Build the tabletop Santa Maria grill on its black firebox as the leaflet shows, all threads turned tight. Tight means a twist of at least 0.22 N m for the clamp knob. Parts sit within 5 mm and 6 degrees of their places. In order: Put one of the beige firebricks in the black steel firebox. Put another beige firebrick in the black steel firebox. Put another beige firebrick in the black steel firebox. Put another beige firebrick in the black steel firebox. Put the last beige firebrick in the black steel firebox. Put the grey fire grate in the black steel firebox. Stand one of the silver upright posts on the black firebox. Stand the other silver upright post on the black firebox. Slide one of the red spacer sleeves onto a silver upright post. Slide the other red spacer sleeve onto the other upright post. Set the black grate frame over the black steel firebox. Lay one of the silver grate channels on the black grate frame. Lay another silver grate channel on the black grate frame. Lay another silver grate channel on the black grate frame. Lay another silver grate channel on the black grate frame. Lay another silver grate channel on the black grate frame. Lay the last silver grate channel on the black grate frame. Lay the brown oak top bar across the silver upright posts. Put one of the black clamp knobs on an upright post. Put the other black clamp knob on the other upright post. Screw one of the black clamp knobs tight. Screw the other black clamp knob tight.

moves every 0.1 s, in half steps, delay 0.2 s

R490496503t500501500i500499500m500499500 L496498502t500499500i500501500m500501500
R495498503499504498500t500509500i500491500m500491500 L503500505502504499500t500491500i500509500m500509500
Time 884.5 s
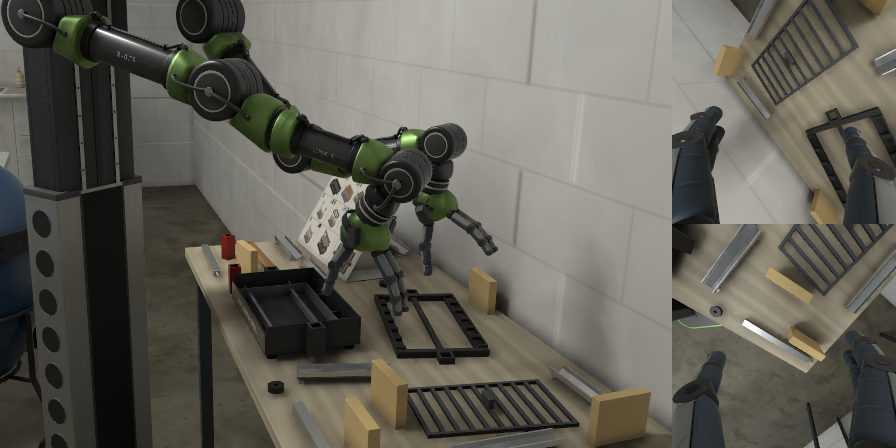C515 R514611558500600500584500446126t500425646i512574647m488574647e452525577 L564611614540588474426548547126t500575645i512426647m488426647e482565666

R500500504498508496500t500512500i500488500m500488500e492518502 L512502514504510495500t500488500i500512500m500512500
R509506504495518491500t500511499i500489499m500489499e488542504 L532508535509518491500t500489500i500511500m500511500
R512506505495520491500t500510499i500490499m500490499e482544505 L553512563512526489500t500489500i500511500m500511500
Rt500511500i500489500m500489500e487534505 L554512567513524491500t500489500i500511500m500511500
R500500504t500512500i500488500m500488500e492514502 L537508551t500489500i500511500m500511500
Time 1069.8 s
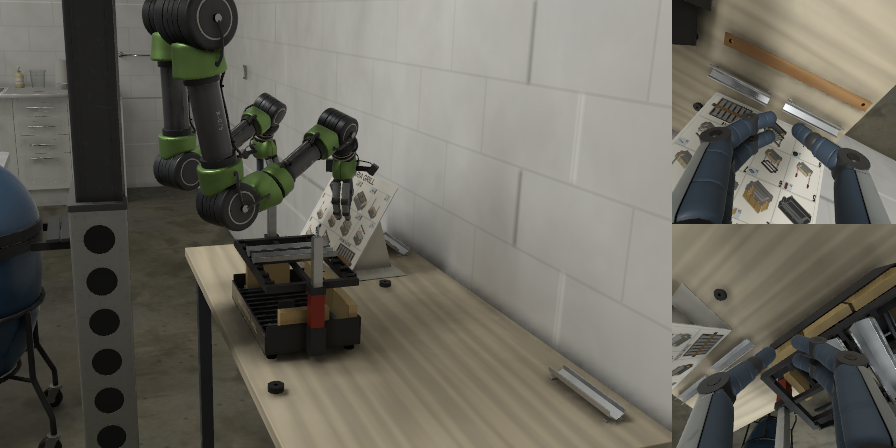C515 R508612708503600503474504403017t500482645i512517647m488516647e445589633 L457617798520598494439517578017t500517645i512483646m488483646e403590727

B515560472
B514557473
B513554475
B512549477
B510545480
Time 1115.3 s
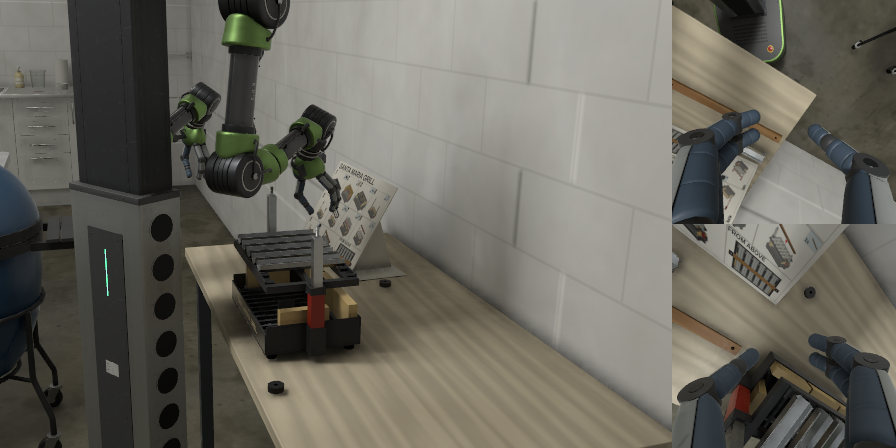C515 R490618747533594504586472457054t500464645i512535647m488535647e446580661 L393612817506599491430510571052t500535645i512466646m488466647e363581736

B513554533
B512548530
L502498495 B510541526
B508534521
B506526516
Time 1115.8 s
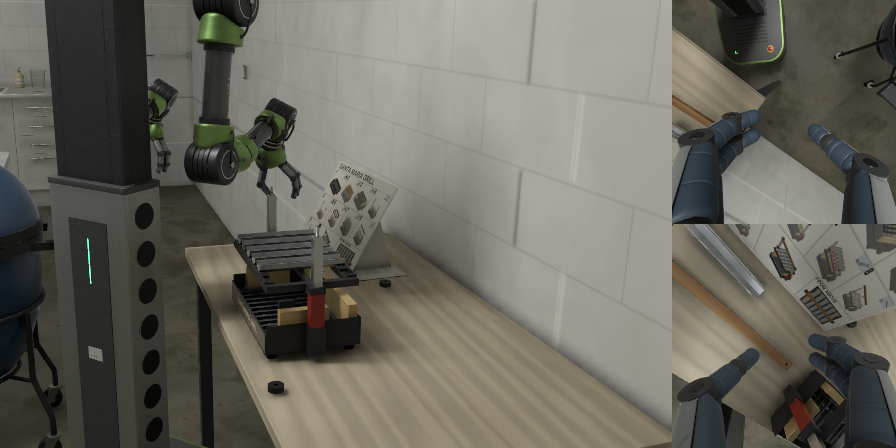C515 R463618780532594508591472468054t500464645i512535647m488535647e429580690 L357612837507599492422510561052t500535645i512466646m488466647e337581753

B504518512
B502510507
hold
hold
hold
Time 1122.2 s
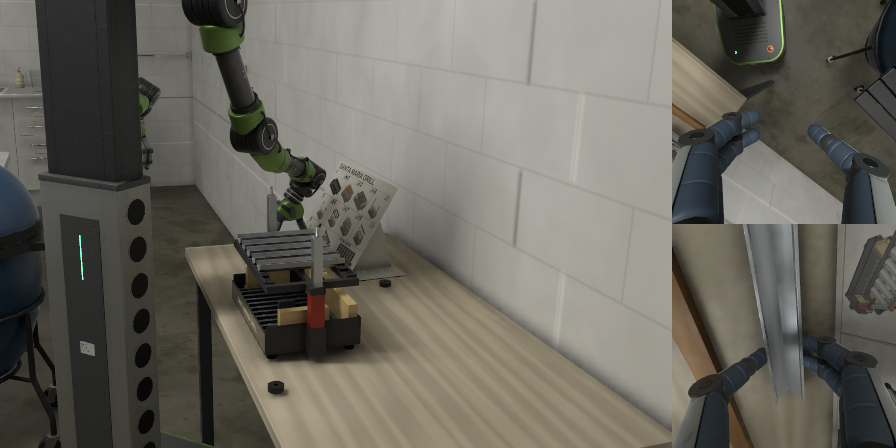C515 R468669817503600501595496532031t500476644i512525647m488525646e447572754 L345612842507599492419510558052t500535645i512466646m488466647e325581759

R504456503504494498500
R507452505509486495500
R513460504513474491500t500529487m500474490
R520474499516464487500
R524482485517458485500
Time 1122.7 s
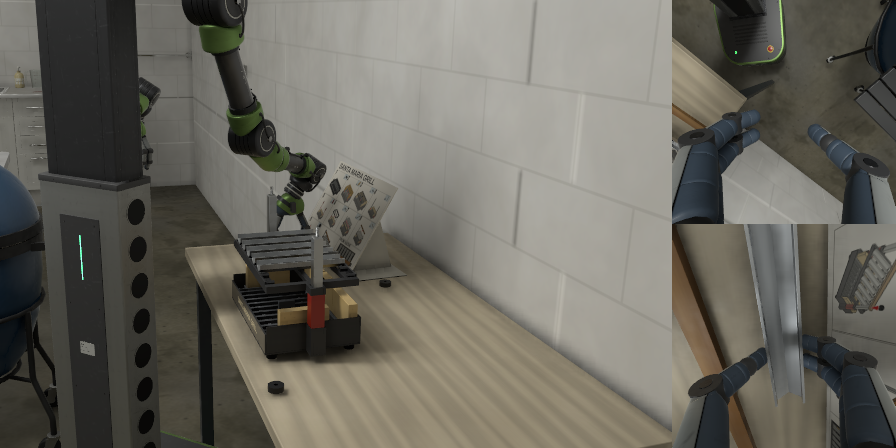C515 R469663818504600503594495534031t500476644i512525647m488525646e445574752 L345612842507599492419510558052t500535645i512466646m488466647e325581759

R524486468517454485500
R520482443515454486500
R520478420515452486500
R520474400512452485500
R521468388511450486500
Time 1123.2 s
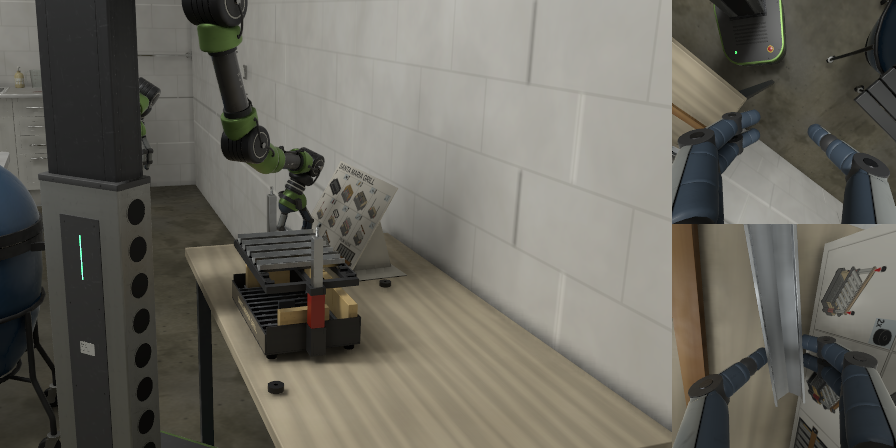C515 R473660815510598515581483556031t500476644i512525647m488525646e441577744 L345612842507599492419510558052t500535645i512466646m488466647e325581759

R524464380509450486500
R526458381509450486500
R532454387506450486500
R536450396503450485500
R539446406502450486500
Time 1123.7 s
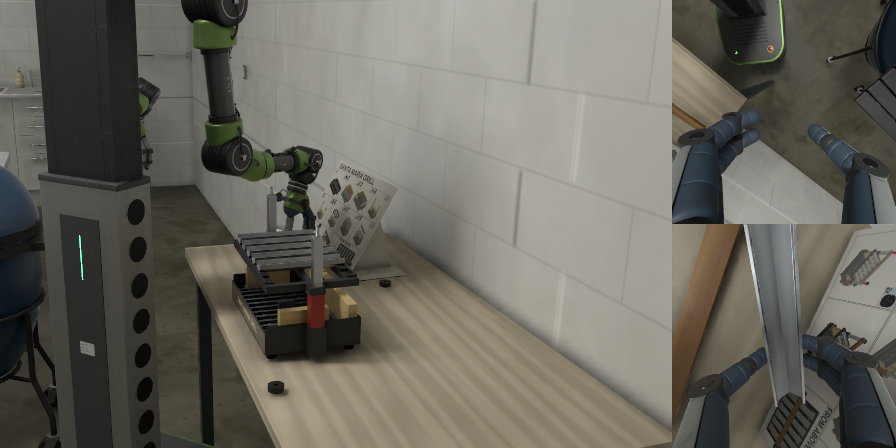C515 R478654795512596527556471577031t500476644i512525647m488525646e432581724 L345612842507599492419510558052t500535645i512466646m488466647e325581759

R539444415500448487500
R541442423498448487500
R543440431498448487500
R543438440495450487500
R544436446495450487500
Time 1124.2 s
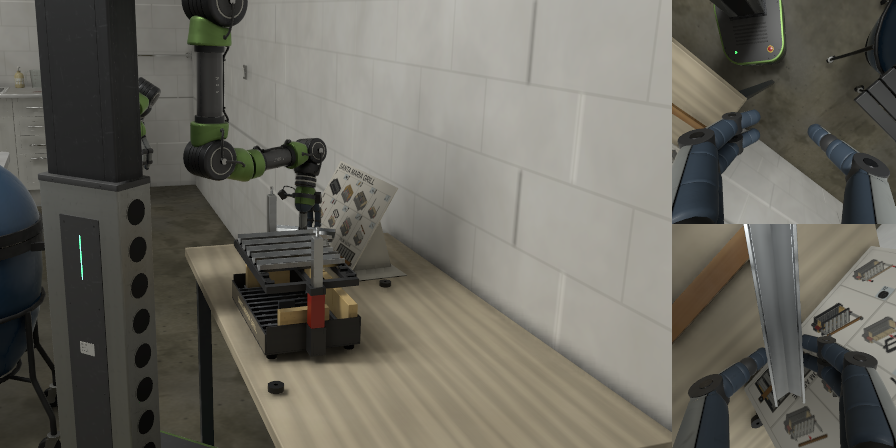C515 R486644777510594533525465591031t500476644i512525647m488525646e423581714 L345612842507599492419510558052t500535645i512466646m488466647e325581759

R543434453493450486500
R544432459491450487500
R543430466489450488500
R542430472486450487500
R541428479486450487500
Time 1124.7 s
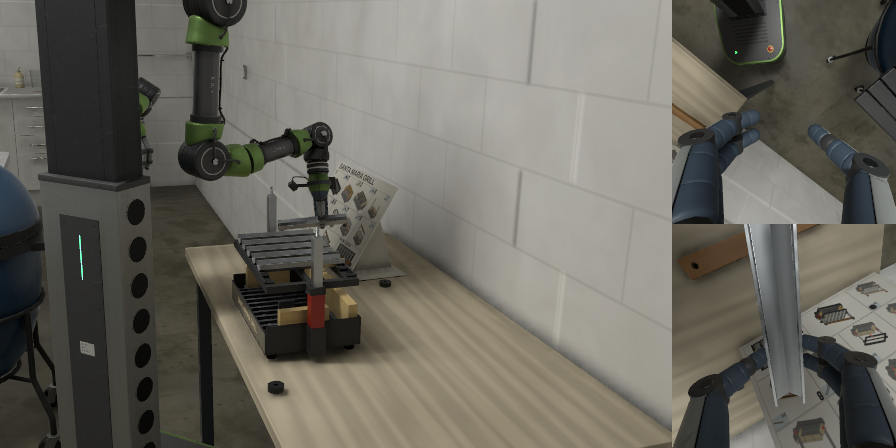C515 R494632767507594533490468594031t500476644i512525647m488525646e420581713 L345612842507599492419510558052t500535645i512466646m488466647e326581760

R538428483484450486500
R538428487482452487500
R536428491481454485500
R534428492479454486500
R532430493477456485500
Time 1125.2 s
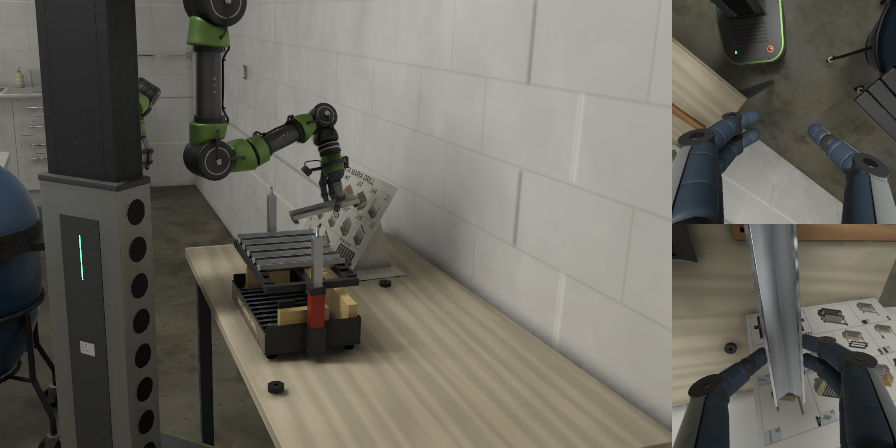C515 R502619763505596526458478588031t500476644i512525647m488525646e423581715 L345612842507599492419510558052t500535645i512466646m488466647e326581760

R528434493475456486500
R525440492473458487500
R518450491471462488500
R511462487471468488500
R504476487477474490500
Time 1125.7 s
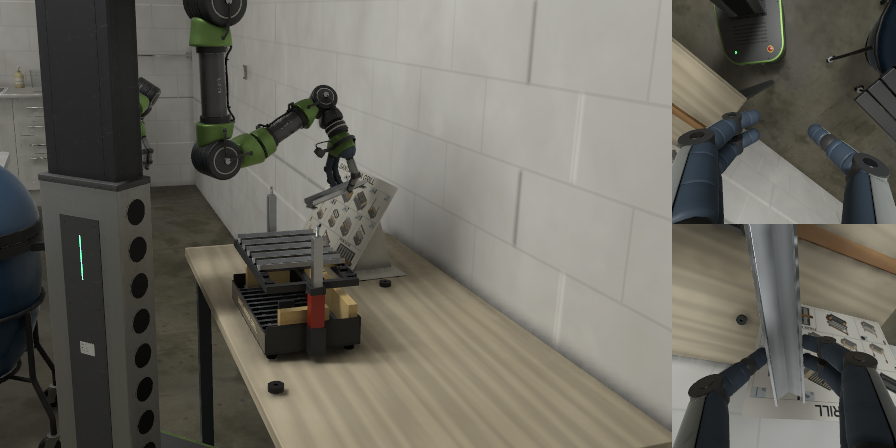C515 R509606762508599513432496573031t500476644i512525647m488525646e428581718 L345612842507599493419510558052t500535645i512466646m488466647e325581759

R500488487483482493500
hold
R496498493
R497498495497498499500
hold
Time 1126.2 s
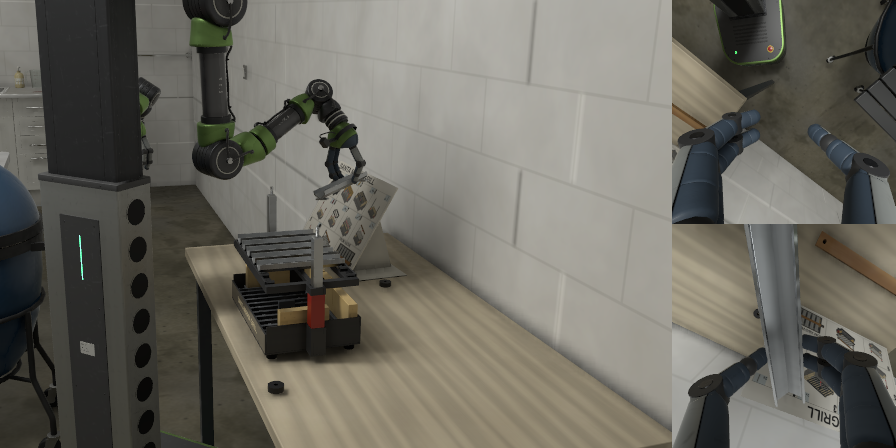C515 R510602760513599501421510560031t500476644i512525647m488525646e428581719 L345612842507599493419510558052t500535645i512466646m488466647e325581759

hold
hold
B499500499
B494504491
B484511476
B473520459
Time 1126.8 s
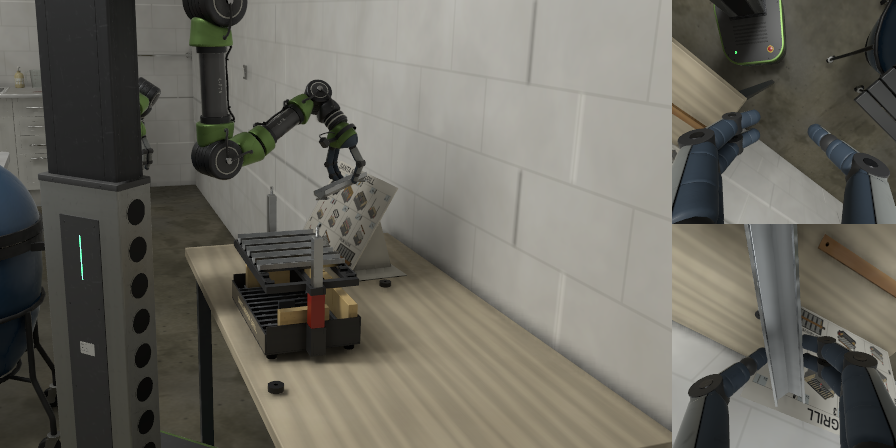C515 R510602759514599500420511559031t500476644i512525647m488525646e427581718 L345612842507599492419510558052t500535645i512466646m488466647e325581759

B464527445
B457532435
R489494497 B453535429
B454535428
R503500505 B458533433
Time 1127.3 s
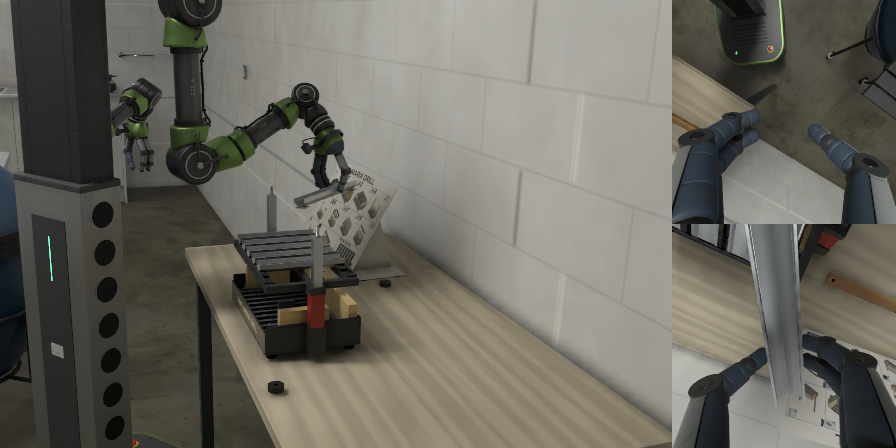C515 R498602729513599498430511571031t500476644i512525647m488525646e409581701 L347612836505600492429510570052t500535645i512466646m488466647e315581757

B464528443
B472521456
B483512472
Rt500528488i500472488m500473489 B495504488
B506499493
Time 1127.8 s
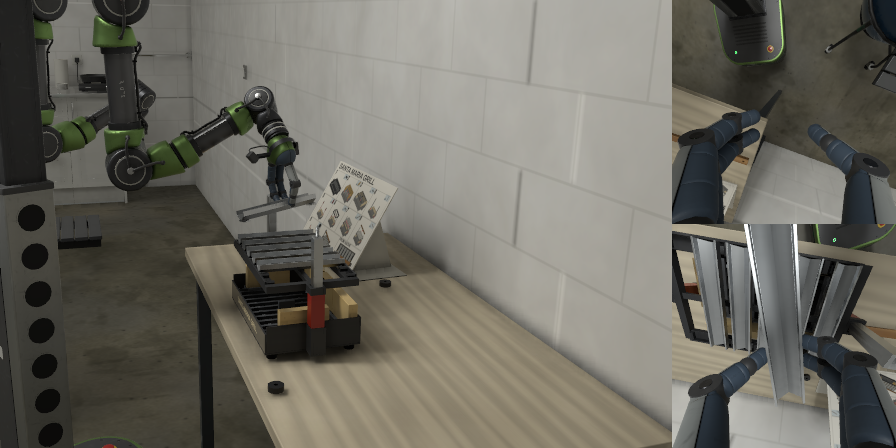C515 R471601690513599495448511584031t500476644i512525647m488525646e380581683 L348612828504599491446510584052t500535645i512466646m488466647e301581759

B518496487
Rt500529487i500471488m500473489 B529493476
B538491467
B546489459
B552488453
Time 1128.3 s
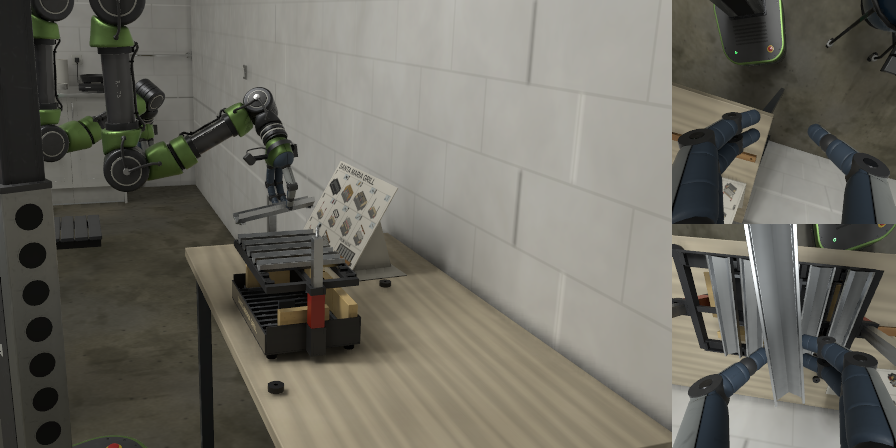C515 R474601685513599494453511587031t500476644i512524647m488524646e382581683 L358612829503600491451510586052t500535645i512466646m488466647e307581763

B557486449
B559486448
B560485448
B557486449
B553487453
